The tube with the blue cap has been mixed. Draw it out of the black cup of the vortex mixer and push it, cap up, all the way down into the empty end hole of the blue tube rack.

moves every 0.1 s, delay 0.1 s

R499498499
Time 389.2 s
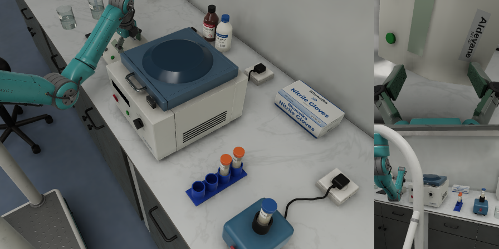C549 R438700534497598520562486577096

R500496499501501499500
R501491498502502497500
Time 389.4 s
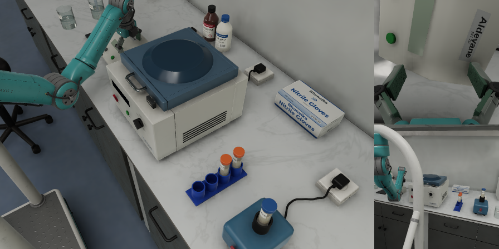C549 R438699534497598520562486577096

R501483497503503495500
R502473496504505492500
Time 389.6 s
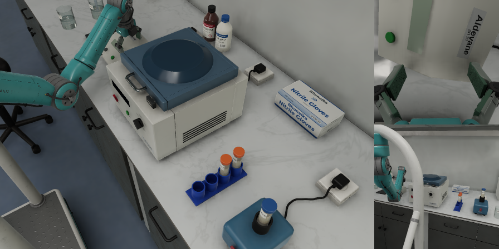C549 R438696533502597522563482575096

R504465493506507490500
R505459490509509490500
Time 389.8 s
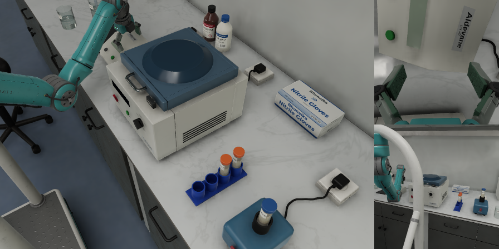C549 R439691533508596525565476572096

R505456486510510490500
R505456483510511491497
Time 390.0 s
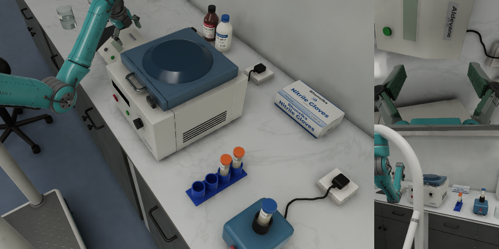C549 R440682530517593531568466565096

R506457481511511492500
R508458479511511493495
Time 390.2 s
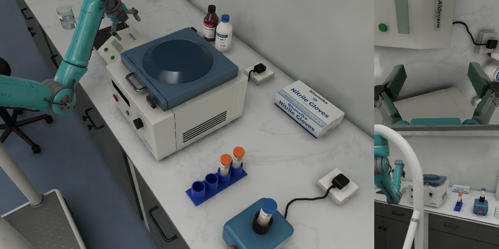C549 R441672526526589537570456556096

R509459476511511494500
R509460474512512495500
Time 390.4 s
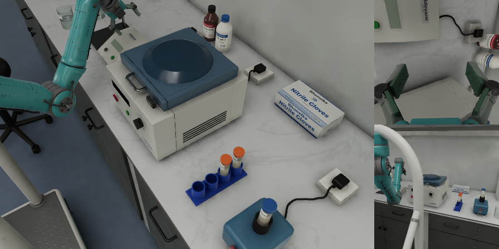C549 R443663522534584542572448546091

R510461472513512496500
R512463470513511497497
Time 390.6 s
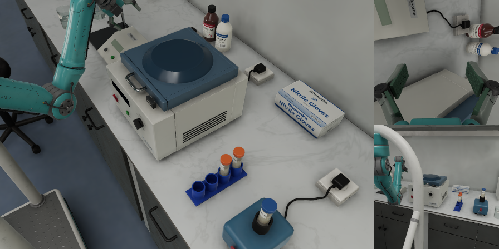C549 R445655516540579547574442534091

R514465468513511498500
R515466466513511499500
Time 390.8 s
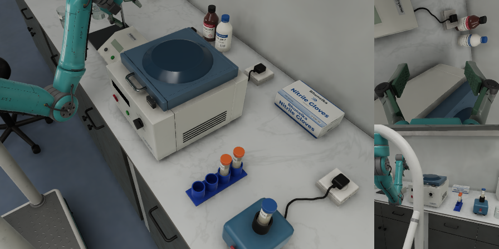C549 R448647509546573551575438522088

R517468463513511499500
R519470461513511500497
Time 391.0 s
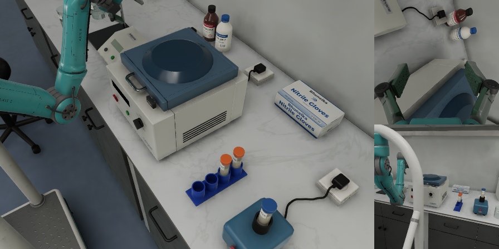C549 R453638500552566554576435506088

R521472459513511501500
R523475458513511502500
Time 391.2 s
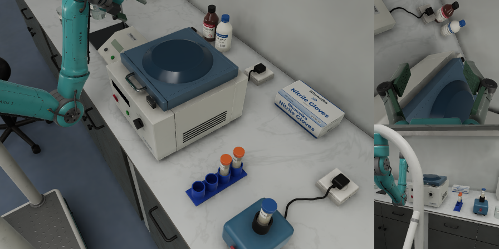C549 R456634493555562556576436496085

R524478456512511502500
R525482455510510502497
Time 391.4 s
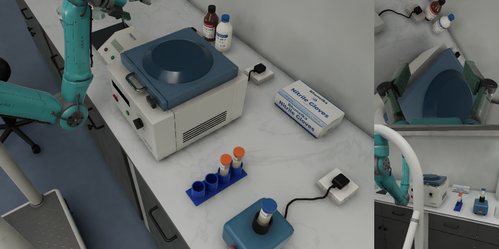C549 R462629484559558557577438484085

R526485455509510503500
R527488454509510503500
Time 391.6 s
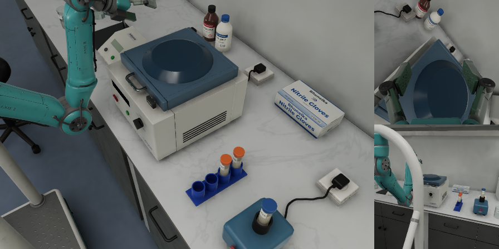C549 R467625474562555557576441474082

R526491454508511504500
R526494453507511504497
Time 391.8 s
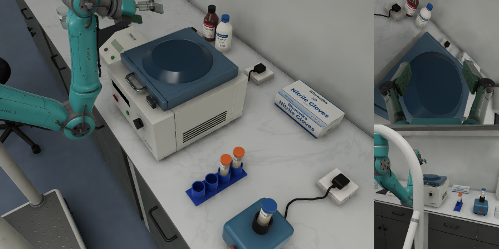C549 R473623464565553555576445464082

R526497453506510504500
R525499452506510504500
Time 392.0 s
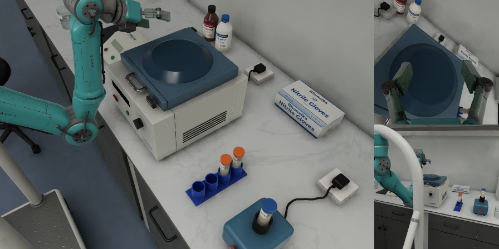C549 R479622454567552553574450455079

R524501452505511505500
R524503451504511505496
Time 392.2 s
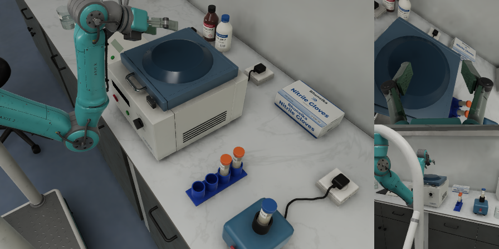C549 R485622443569552550572455447079

R523504451504511505500
R522505451504511505500
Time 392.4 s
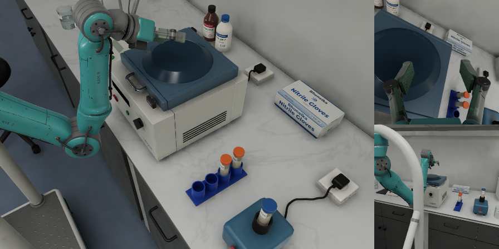C549 R490623433571553546569459440075

R521506451504511505500
R520507451503512505497
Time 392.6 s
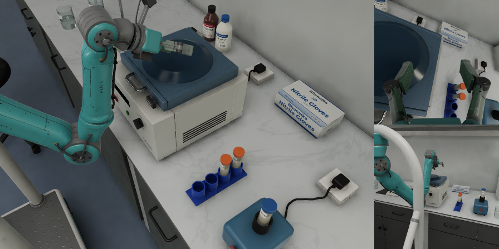C549 R495625422572555542566464434075

R519508451503512505500
R519509451503512505500
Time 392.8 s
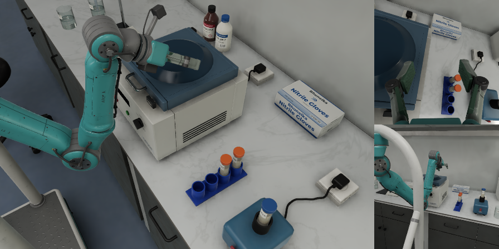C549 R500627411574557537561468427072

R518510450503512505500
R517510451503512505497
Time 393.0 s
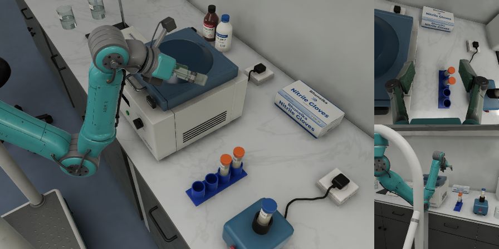C549 R504629401574559532555473421072

R517510451503512505500
R517511451503513504500
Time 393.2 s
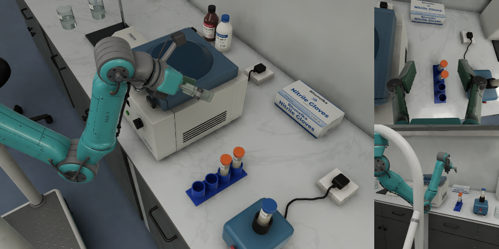C549 R508632390574561527549477416069

R518512450503513504500
R518512451503512504497
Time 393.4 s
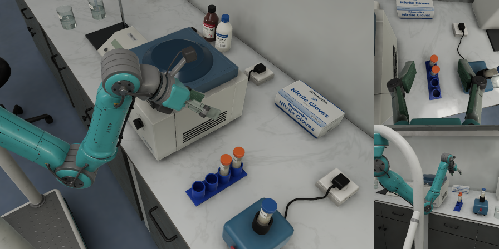C549 R513635379574563521542481411069

R518511451503512504500
R518511452503512503500
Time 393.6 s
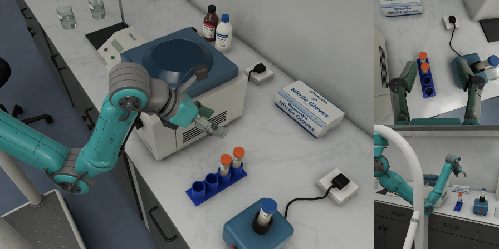C549 R517637368574565517534485407066

R519510452504511503500
R520510452504511502500
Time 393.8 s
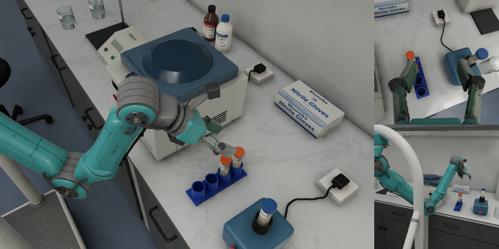C549 R521640357573567512526488404066

R521509453504511501500
R521509455504511501497
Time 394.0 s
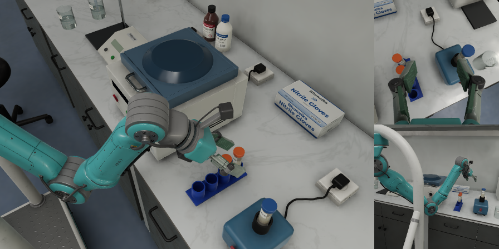C549 R526643347573568508519492402066

R519506460504509501500
R516504467504507500500
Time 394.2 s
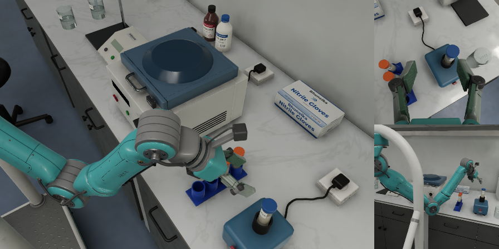C549 R531645337573569505511495401066

R512502476503505499500
R508501486502503499500
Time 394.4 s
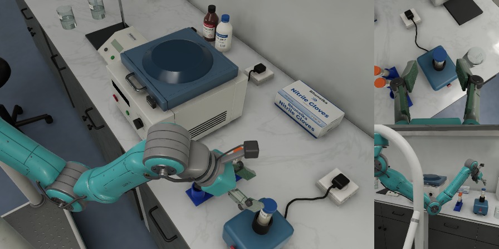C549 R535646330573569504507499400063

R503500493501502500500
hold
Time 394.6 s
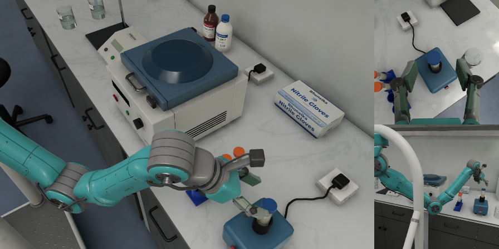C549 R536647328573568504505500400063

R499498500
hold
hold
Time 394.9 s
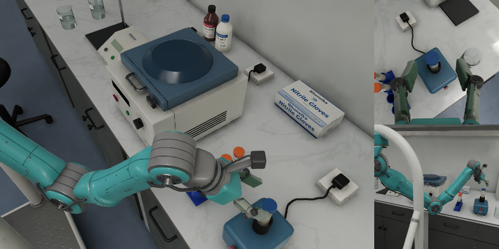C549 R536646327573568503504500400063

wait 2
R498497501
R497496502
R498497501
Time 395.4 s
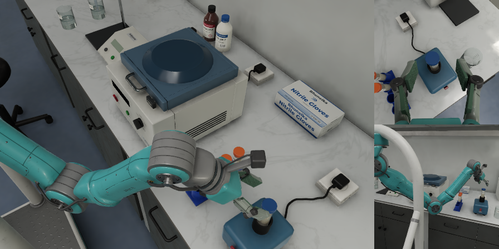C549 R536646328573568503504500400063

hold
hold
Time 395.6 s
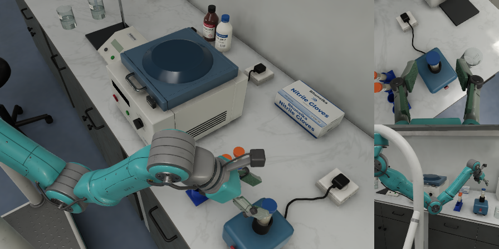C549 R536646328573569503504500400063

R499502501500500499497
R500506501500500499495
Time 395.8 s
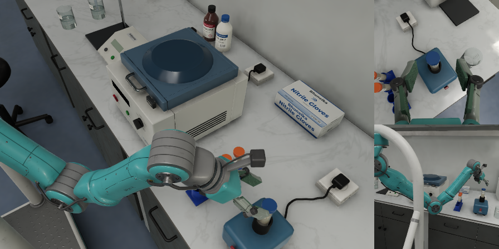C549 R536646328573568503504500400063

R501513502500500500500
R503520503
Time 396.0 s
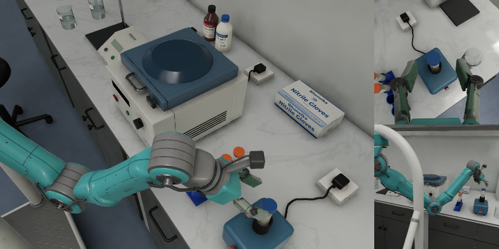C549 R536648328573568503504500400063

R505526504
R506529503500500500494
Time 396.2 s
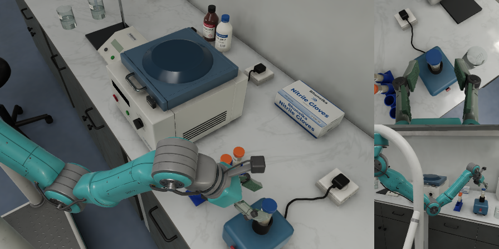C549 R538654329573568503505500400058

R508530503
R509528503500500499497
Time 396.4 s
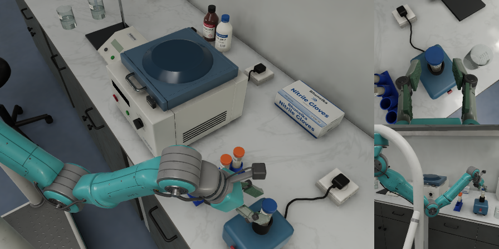C549 R539661329573569503505500400052

R507522502
R506516501500500500497
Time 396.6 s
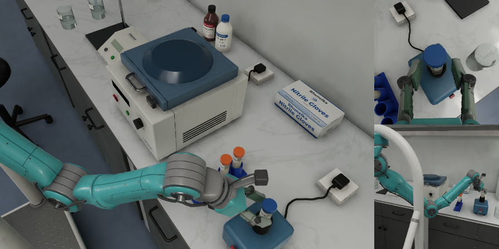C549 R542667330573568503505500400049

R504510501
R502507501
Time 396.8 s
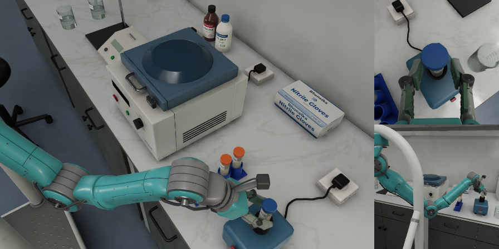C549 R543670330573568503505500400046

R501503500
hold
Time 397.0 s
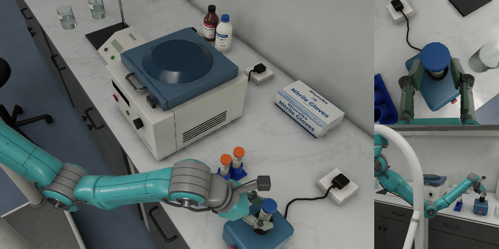C549 R544672330573568503505500400046

hold
R498498500500500500480
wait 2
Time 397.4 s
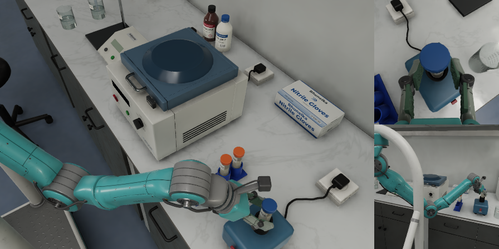C549 R544672330573568503505500400046

hold
hold
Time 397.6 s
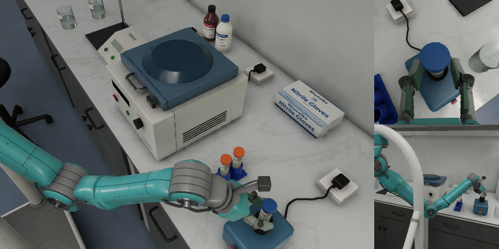C549 R544672330573568503505500400044

hold
R499498500500500500497
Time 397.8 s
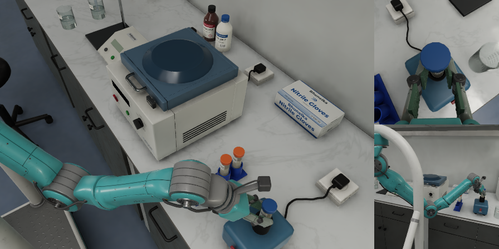C549 R544672330573568503505500400027

hold
hold
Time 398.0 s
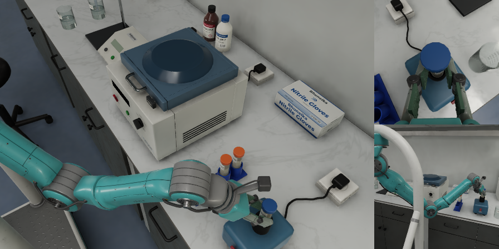C549 R544672330573569503505500400027

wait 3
R499498499
hold
hold
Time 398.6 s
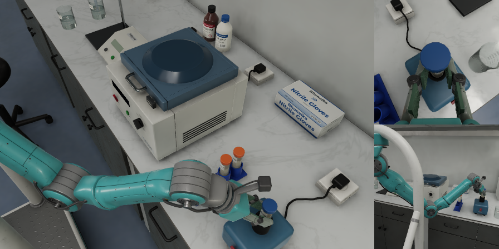C549 R544672330573569503505500400027

hold
R498494500
R498490500
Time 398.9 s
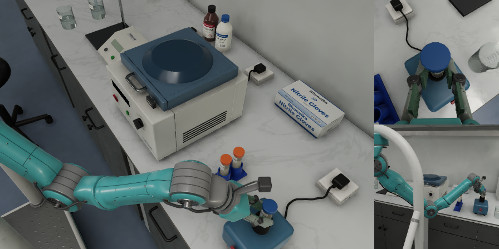C549 R544672330573569503505500400027

R499483500
R499477500
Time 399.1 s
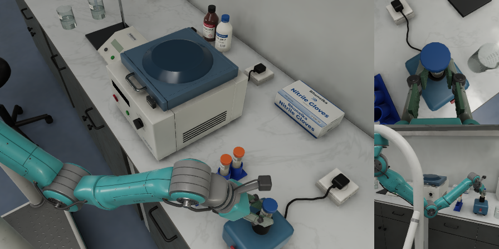C549 R544670330573569503505500400027

R499473500
R499474500
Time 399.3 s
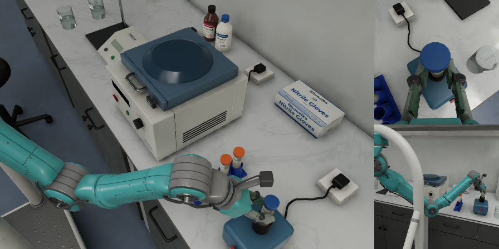C549 R544665330573568503505500400027

R499480500
R498488501
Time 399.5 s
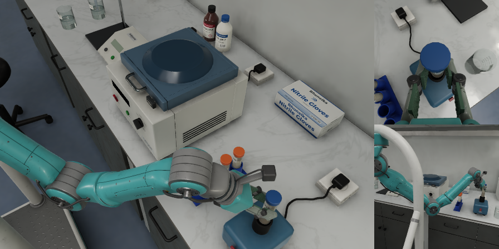C549 R544660330573569503505500400027

R498493501
R499496500
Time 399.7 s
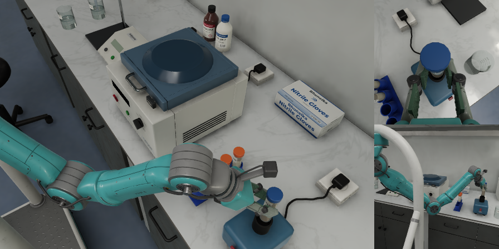C549 R544657330573569503505500400027

hold
hold
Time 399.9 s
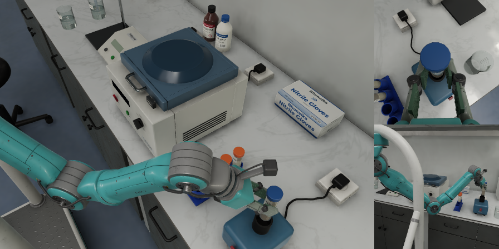C549 R544657330573569503505500400027

R495498503500500499500
R491498508
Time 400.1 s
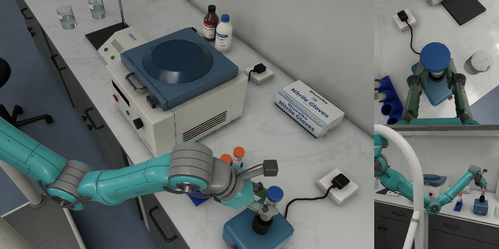C549 R544657330573569503505500400027

R484497515
R476497521500499500500
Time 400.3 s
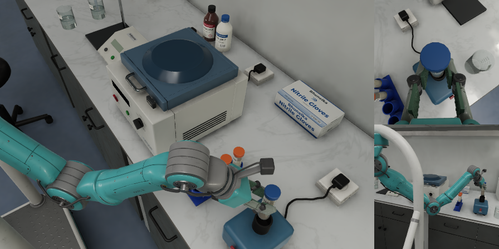C549 R542657331573568503505500400027

R469499528500497500500
R464502533500495500500
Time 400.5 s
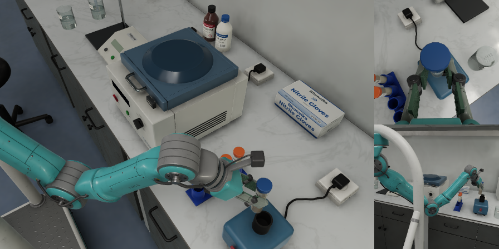C549 R536657337573568504506500400027

R461506536500494500500
R460510536500493500500
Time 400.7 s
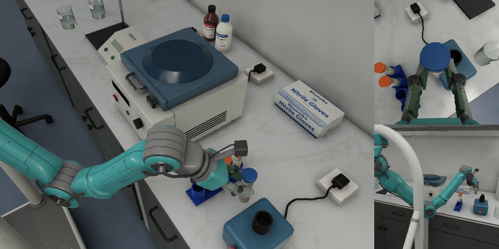C549 R528658345573568507509500400027

R462516535500493501500
R464523534500494501500
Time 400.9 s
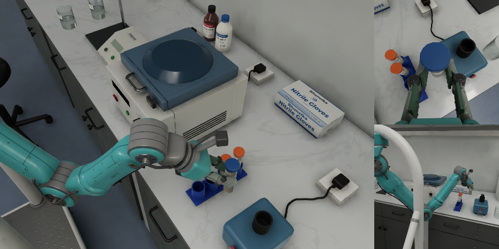C549 R522659351573568509513499401027

R468531529501495500500
R474536524501496500500
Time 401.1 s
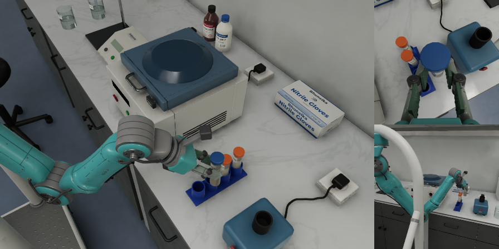C549 R514664358572568512517499402027

R482535516
R490531509500499500490
